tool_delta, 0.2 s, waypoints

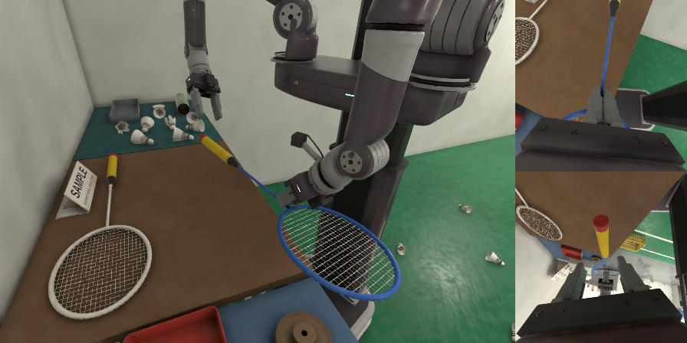R -145 263 799, 24 71 -66, 71 33 62, 58. L 70 358 490, -46 75 48, 79 10 61, 6. Base. Camera 490, 1 50 86, 100 -2 0

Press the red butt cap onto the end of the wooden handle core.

R489523485502508499500 L535494545494489500495 B501500500
